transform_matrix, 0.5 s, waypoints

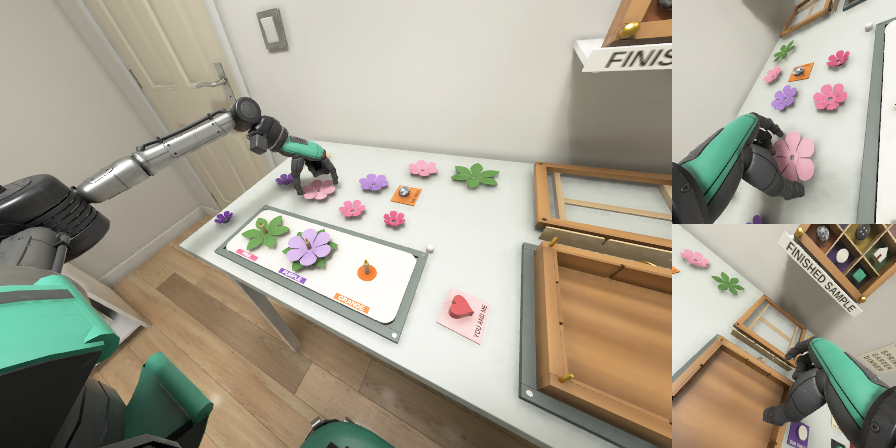R 481 -216 970, 0 0 -100, 100 -1 0, 57, tips 15 -2 124, 15 96 125, 6 43 74, -10 40 66, -22 39 59. L 574 373 844, 1 -2 -100, -71 71 -2, 55, tips 15 1 125, 15 -94 125, 6 -43 74, -10 -40 66, -22 -39 59. Base. Head 31 30. Camera 202 47 1163, 57 45 -69, 50 -86 -15
right matrix: 0.005 1.000 -0.002 0.481 1.000 -0.005 -0.001 -0.216 -0.001 -0.002 -1.000 0.970; gripper: 0.057; thumb: 0.015 -0.002 0.124; index: 0.015 0.096 0.125; middle: 0.006 0.043 0.074; ring: -0.010 0.040 0.066; little: -0.022 0.039 0.059
left matrix: -0.709 -0.705 0.013 0.574 -0.705 0.709 -0.019 0.373 0.004 -0.023 -1.000 0.844; gripper: 0.055; thumb: 0.015 0.001 0.125; index: 0.015 -0.094 0.125; middle: 0.006 -0.043 0.074; ring: -0.010 -0.040 0.066; little: -0.022 -0.039 0.059
base: 0.000 0.000 0.000
head: 0.544 0.518

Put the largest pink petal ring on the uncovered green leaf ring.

right thumb: 0.015 -0.003 0.124; little: -0.021 0.039 0.058
left matrix: -0.709 -0.706 0.014 0.574 -0.706 0.708 -0.020 0.373 0.004 -0.024 -1.000 0.836; gripper: 0.043; thumb: 0.015 -0.009 0.125; index: 0.015 -0.083 0.125; ring: -0.010 -0.039 0.066; little: -0.021 -0.039 0.059
